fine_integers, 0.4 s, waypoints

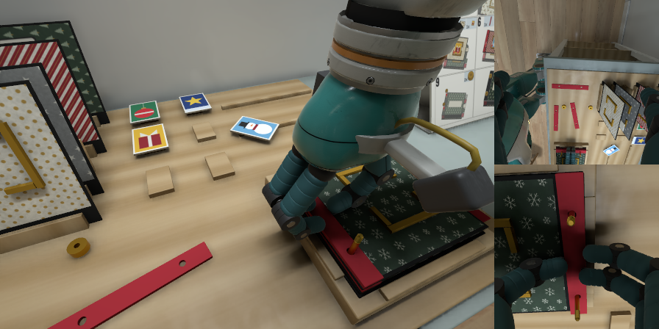R 291 -155 44, 2 1 -100, 0 100 1, 11, tips 0 -17 130, 12 14 131, -12 9 129. L 289 342 354, 1 0 -100, 100 0 1, 126, tips 0 75 145, 12 -74 147, -12 -74 147. Base. Head -22 42. Camera 186 -31 245, 69 -28 -67, -37 -93 0
29134,-15505,4374,-64,31246,217,1137,0,-1701,12965,1152,1378,13117,-1151,913,12920,28899,34248,35403,22144,22223,115,12610,0,7515,14544,1152,-7405,14655,-1151,-7405,14655,0,0,0,-3838,7342

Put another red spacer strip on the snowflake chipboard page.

29047,-15458,4186,-87,31251,210,1328,0,-1858,12923,1152,1557,13075,-1152,1059,12859,28907,34260,35395,22144,22223,112,12610,0,7515,14544,1152,-7405,14655,-1151,-7405,14655,-15,8,-1,-3825,7327
